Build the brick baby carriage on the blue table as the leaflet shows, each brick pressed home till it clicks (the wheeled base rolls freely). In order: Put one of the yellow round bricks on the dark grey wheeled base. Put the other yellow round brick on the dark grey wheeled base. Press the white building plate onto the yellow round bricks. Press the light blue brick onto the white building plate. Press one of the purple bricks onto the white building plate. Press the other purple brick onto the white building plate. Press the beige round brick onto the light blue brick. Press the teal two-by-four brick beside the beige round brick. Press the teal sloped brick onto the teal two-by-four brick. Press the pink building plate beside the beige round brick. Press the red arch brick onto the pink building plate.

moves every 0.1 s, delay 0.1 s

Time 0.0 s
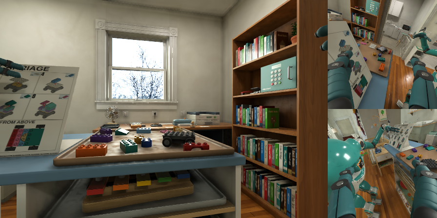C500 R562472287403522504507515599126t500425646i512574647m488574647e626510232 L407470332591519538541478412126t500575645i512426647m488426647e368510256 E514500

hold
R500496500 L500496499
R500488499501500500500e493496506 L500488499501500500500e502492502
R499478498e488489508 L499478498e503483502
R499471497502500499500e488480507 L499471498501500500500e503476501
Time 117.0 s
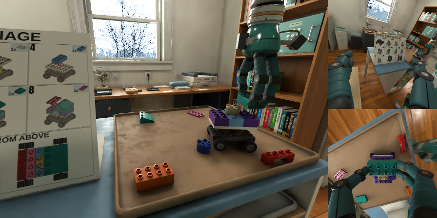C517 R550520334499600501493501400058t500462645i512537647m488537646e614441300 L363470200515519597597478490126t500575645i512426647m488426647e410508127 E455517

R500507500
hold
hold
R499501500
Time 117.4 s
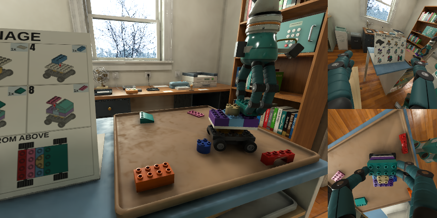C517 R550523334499600501493501400058t500462645i512537647m488537646e614442301 L363470200515519597597478490126t500575645i512426647m488426647e410508127 E455517

hold
R499502501
R500503500
R500503500
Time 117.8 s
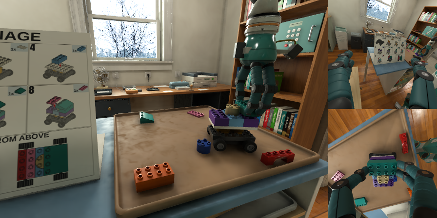C517 R549524334499600501493501400058t500462645i512537647m488537646e613442301 L363470200515519597597478490126t500575645i512426647m488426647e410508127 E455517

R500503500
R500502500
R500503500
R500506500499500501500
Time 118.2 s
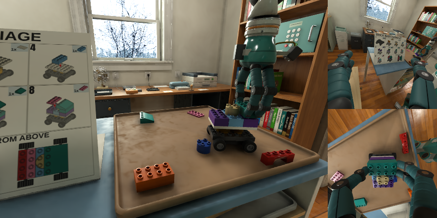C517 R549524334499600501493501400058t500462645i512537646m488537646e613442302 L363471200515519597597478490126t500575645i512426647m488426647e410508127 E455517

R500508500
R501510500498500500500
R501513500
R501515500498500499500
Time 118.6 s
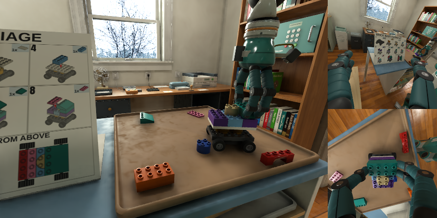C517 R549525334498600499493499400058t500462645i512537646m488537646e613442302 L363471200515519597597478490126t500575645i512426647m488426647e410508127 E455517

R501514500
R501510500
hold
hold
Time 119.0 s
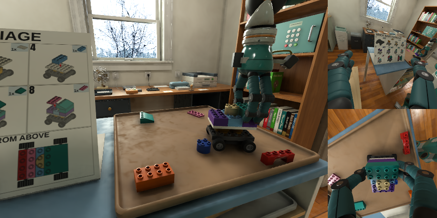C517 R549528334498600498493498400057t500462645i512537646m488537646e612443304 L363471200515519597597478490126t500575645i512426647m488426647e410508127 E455517

hold
R501502500500500500500
R500500500t500518496i500486498m500485498
Rt500506500i500495500m500495500
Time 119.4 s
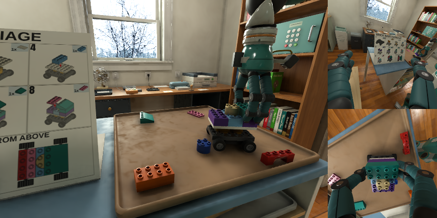C517 R549528334498600498493498400057t500462645i512537646m488537646e612443303 L363471200515519597597478490126t500575645i512426647m488426647e410508127 E455517

Rt500499500i500501500m500501500
Rt500498500i500502500m500502500
Rt500497500i500503500m500503500
Rt500497500i500503500m500503500
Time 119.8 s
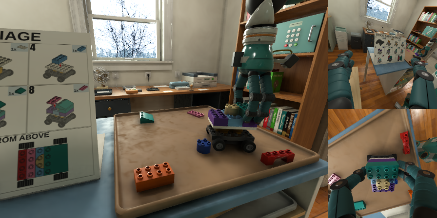C517 R549528334498600498493498400062t500460645i512539646m488539646e612443303 L363470200515519597597478490126t500575645i512426647m488426647e410508127 E455517

hold
hold
R500497500t500496500i500504500m500504500
R500486500t500495500i500505500m500505500
R498474501
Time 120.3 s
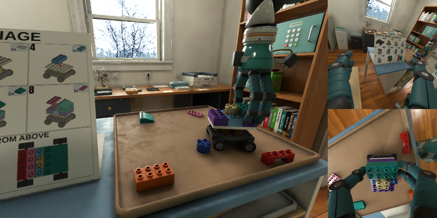C517 R549527334499600498493498400070t500456645i512543646m488543646e612443303 L363470200515519597597478490126t500575645i512426647m488426647e410508127 E455517

R488471507500499501500
R475476515500498500500
R464487523500496500500
R458497527500495500500
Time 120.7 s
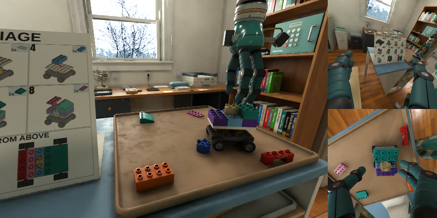C517 R542516339498600499495499400076t500453645i512546646m488546646e611444306 L363470200515519597597478490126t500575645i512426647m488426647e410508127 E455517

R456507527501495499500
R456513526501496499500
R457516526501496500500e460522530
R457518526501496500500
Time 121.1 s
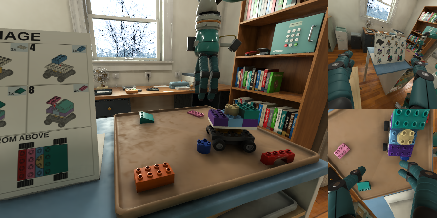C517 R523520350499600499502499400076t500453645i512546646m488546646e596455322 L363470200515519597597478490126t500575645i512426647m488426647e410508127 E455517

R457518526501495500500
R458518526501495500500
R458518526501495500500
R459518526501496500500
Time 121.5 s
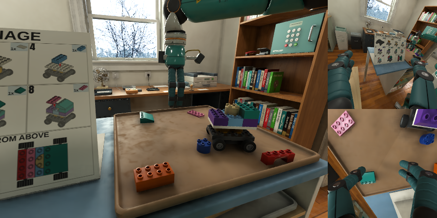C517 R507526360499600499508499400076t500453645i512546646m488546646e577464332 L363470200514519597597478490126t500575645i512426647m488426647e410508127 E455517

R461517525502496500500
R464516523502496501500
R470513519501497501500
R478510514501497500500
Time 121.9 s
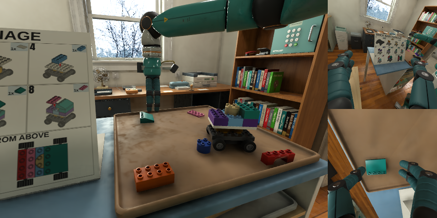C517 R491534370500600499514500401076t500453645i512546646m488546646e557471335 L363470200514519597597478490126t500575645i512426647m488426647e410508127 E455517

R488505508
hold
hold
hold
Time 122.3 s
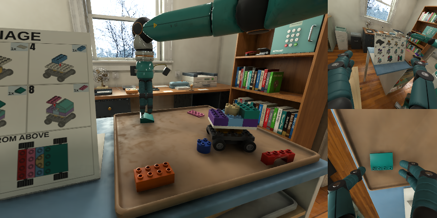C517 R484536374500600500517500401076t500453645i512546646m488546646e548473335 L363470200515519597597478490126t500575645i512426647m488426647e410508127 E455517

R501511502
R501520504
R501522503
R501517502
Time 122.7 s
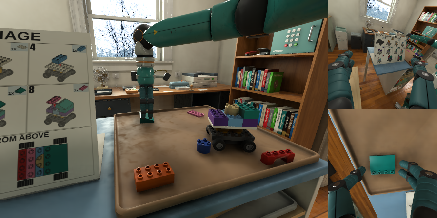C517 R485541375500600500517500401076t500453645i512546646m488546646e548476335 L363470200515519597597478490126t500575645i512426647m488426647e410508127 E455517

R501511501
R500504500
hold
Rt500505500i500496500m500495500
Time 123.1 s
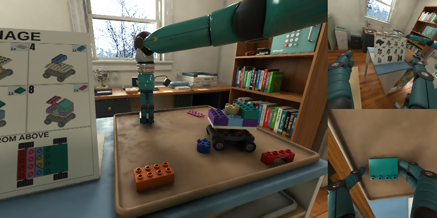C517 R485545375500600500517500401076t500453645i512546646m488546646e548478335 L363470200515519597597478490126t500575645i512426647m488426647e410508127 E455517

Rt500506500i500495500
Ri500495500m500495500
Rt500505500i500495500m500495500
Rt500505500i500495500m500495500
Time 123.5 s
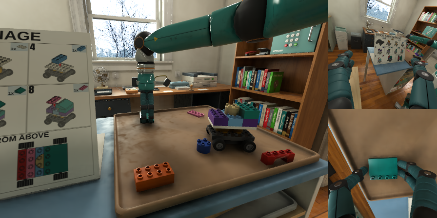C517 R485545375500600500517500401066t500458645i512542646m488541646e548478335 L363470200515519597597478490126t500575645i512426647m488426647e410508127 E455517

Rt500505500i500495500m500495500
Rt500499500i500495500m500500501
Rt500505500i500497500m500497500
Rt500515498i500491499m500489499
Rt500524495i500485498m500483497
Rt500524494i500482497m500482497
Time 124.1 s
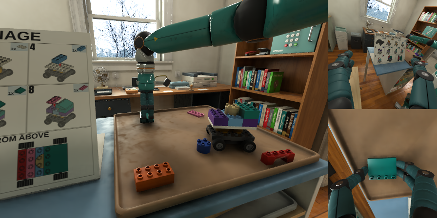C517 R485545375500600500517500401060t500461645i512538647m488538647e548478335 L363470200515519597597478490126t500575645i512426647m488426647e410508127 E455517

Rt500524494i500480496m500480496
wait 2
R503489498
R507478495
R518474488500502500500
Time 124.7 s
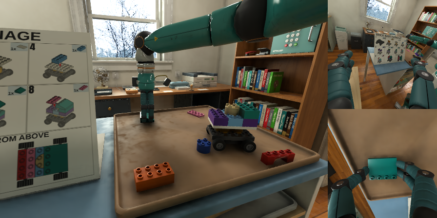C517 R486544375500600500517500401058t500463645i512538646m488538647e548477335 L363470200515519597597478490126t500575645i512426647m488426647e410508127 E455517

R529478481499504500500
R537481477499505501500e547480497
R539482475499504501500
R540482474499504500500
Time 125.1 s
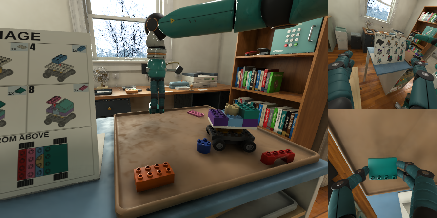C517 R496534368499600500512501401058t500463645i512538646m488538647e564470335 L363470200515519597597478490126t500575645i512426647m488426647e410508127 E455517

R540482474499505500500
R539482474499505501500
R539482474499504501500
R539482475499504500500
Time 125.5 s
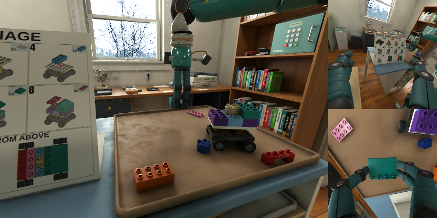C517 R513526357498600501505501400058t500463645i512538646m488538647e584461329 L363471200515519597597478490126t500575645i512426647m488426647e410508127 E455517

R540482475499505500500
R540486474499505500500
R541490473499504500500
R538495475499504501500
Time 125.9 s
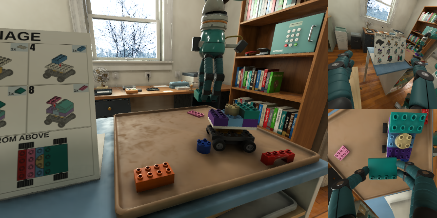C517 R530519346497600501499501400058t500463645i512538646m488538647e601451318 L363470200515519597597478490126t500575645i512426647m488426647e410508127 E455517

R534499478499504501500
R527501483500503500500
R520501487500502500500
R511501493
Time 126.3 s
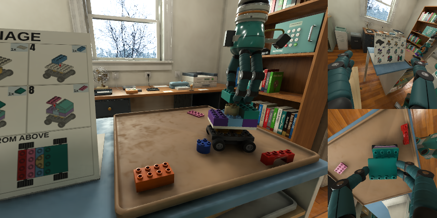C517 R545518336496600501493500400058t500463645i512538646m488538647e612442303 L363470200515519597597478490126t500575645i512426647m488426647e410508127 E455517

hold
hold
hold
R499502500500501499500
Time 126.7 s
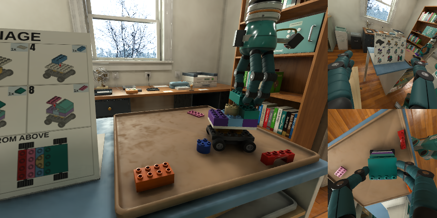C517 R548518334496600500493500400058t500463645i512538646m488538647e614440300 L363470200515519597597478490126t500575645i512426647m488426647e410508127 E455517

R499505500
R500506500
R500505501
R500504500
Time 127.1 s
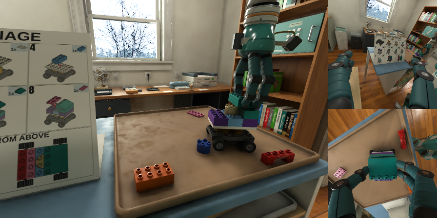C517 R547520334497600500492500400058t500463645i512538646m488538647e613441301 L363470200515519597597478490126t500575645i512426647m488426647e410508127 E455517

R500503500
R501503501
R501504501
R500506501499500501500
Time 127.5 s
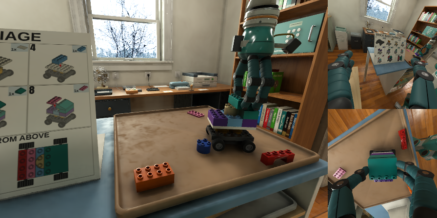C517 R547520335497600501492500400058t500463645i512538646m488538647e613441301 L363471200515519597597478490126t500575645i512426647m488426647e410508127 E455517

R500509501498500502500
R501512501498500502500
R502515500498500501500
R502516500
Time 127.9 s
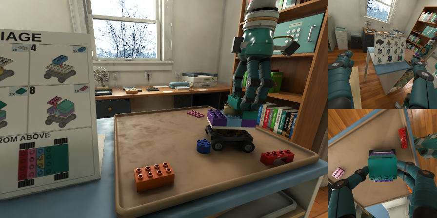C517 R547521335495600499492499400058t500463645i512538646m488538646e613441301 L363471200515519597597478490126t500575645i512426647m488426647e410508127 E455517

R500512500
R500508500
hold
R501505500
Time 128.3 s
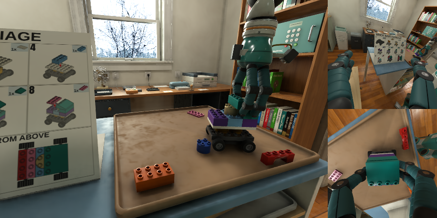C517 R547525335494600498492498400056t500464645i512538646m488536646e612441302 L363471200515519597597478490126t500575645i512426647m488426647e410508127 E455517

hold
hold
hold
R500502500
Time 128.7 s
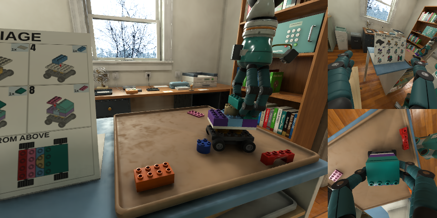C517 R547525335495600499492498400057t500464645i512538646m488536646e612441302 L363471200515519597597478490126t500575645i512426647m488426647e410508127 E455517

R500500500t500518496i500485498m500486498e501504501
Rt500506500i500495500m500495500
Rt500499500i500501500m500501500
Rt500498500i500502500m500502500
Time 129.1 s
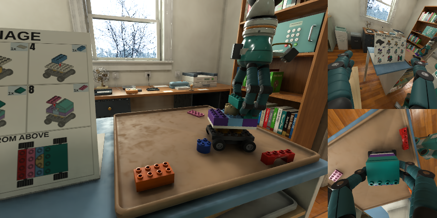C517 R547524335495600498492498400058t500463645i512539646m488537647e613442302 L363470200515519597597478490126t500575645i512426647m488426647e410508127 E455517

Rt500497500i500503500m500503500
Rt500497500i500503500m500503500
hold
Rt500498500i500501500
R499498501t500497500m500502499
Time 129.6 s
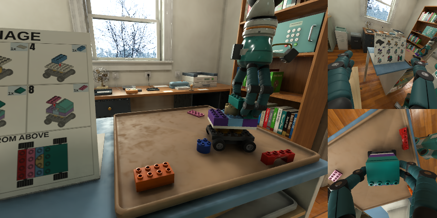C517 R547525335495600498492497400066t500459645i512542646m488541647e613442302 L363470200515519597597478490126t500575645i512426647m488426647e410508127 E455517

R499489500500501499500
R498479499m500501500
R491476496501500498500
R482480493501499497500
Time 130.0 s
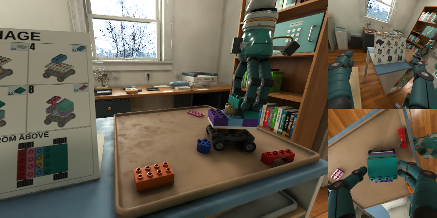C517 R547520334495600498491498400069t500456645i512542646m488542646e613442301 L363470200515519597597478490126t500575645i512426647m488426647e410508127 E455517

R475489490500500496500
R473496490500503497500
R482500493500520498500
R494500498500538499500
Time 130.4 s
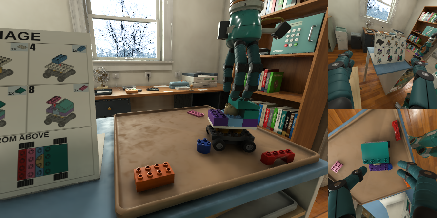C517 R538514331500600499490499401069t500456645i512542646m488543647e608445309 L363470200515519597597478490126t500575645i512426647m488426647e410508127 E455517

R500500500499546500500
R501501500499548500500
R500501500500548500500
R500500500500545500500
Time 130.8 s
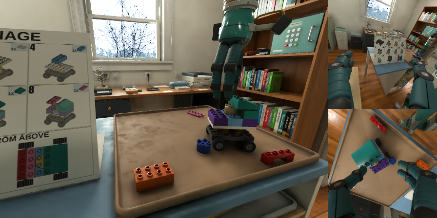C517 R536514330500600499434500425069t500456645i512542646m488543647e607446310 L363470200515519597597478490126t500575645i512426647m488426647e410508127 E455517

R500500500500529500500
hold
hold
hold
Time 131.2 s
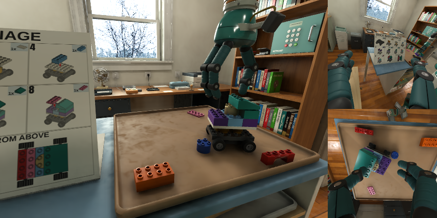C517 R536514330501600500408500460069t500456645i512542646m488543647e607446310 L363470200515519597597478490126t500575645i512426647m488426647e410508127 E455517

R501502500500500501500
R501503501
R501504501
R500505500
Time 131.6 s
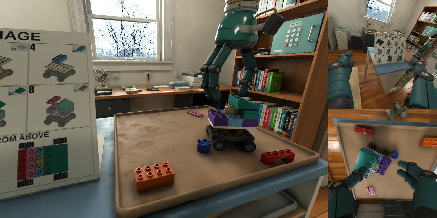C517 R536515331500600500408500460069t500456645i512542646m488543647e607445310 L363470200515519597597478490126t500575645i512426647m488426647e410508127 E455517

R500506500
R500507500
R500508500
R500510500
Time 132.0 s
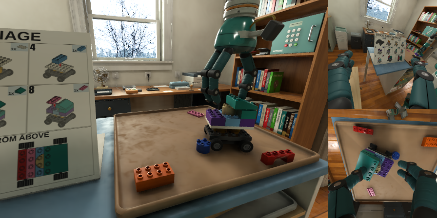C517 R536518331500600500408500460070t500456645i512542646m488543647e607446310 L363470200515519597597478490126t500575645i512426647m488426647e410508127 E455517

R500512500t500500501
R500512500
R499507500
hold
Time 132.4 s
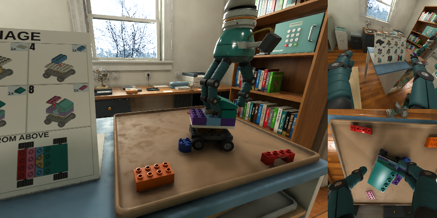C517 R536522331500600500408500460070t500456646i512542646m488543647e607446311 L363470200515519597597478490126t500575645i512426647m488426647e410508127 E455517

hold
hold
hold
R500502500498500499500
R500503500496500499500
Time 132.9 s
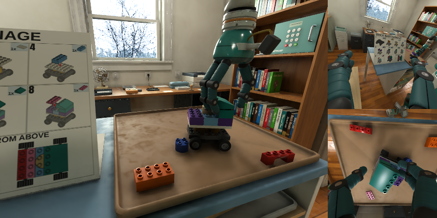C517 R536522331500600500408500460070t500456646i512542646m488543647e606447311 L363470200515519597597478490126t500575645i512426647m488426647e410508127 E455517

R500503501497500499500
R500501501500500500500
R500500499504500501500
R501500499506500502500
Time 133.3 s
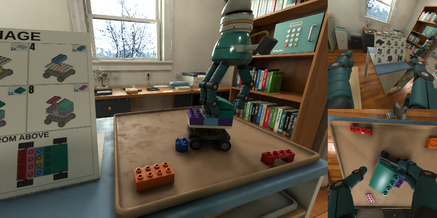C517 R536523331501600497408499460070t500456646i512542646m488543647e606448312 L363470200515519597597478490126t500575645i512426647m488426647e410508127 E455517

R501500500505500502500
R500500500
R500500500498500500500
R499500500497500499500
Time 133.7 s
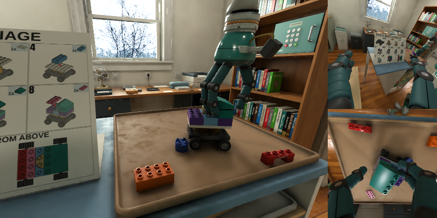C517 R536523331498600503408500460070t500456646i512542646m488543647e607446310 L363470200515519597597478490126t500575645i512426647m488426647e410508127 E455517

R499500500498500499500
R500499500
hold
R500500500
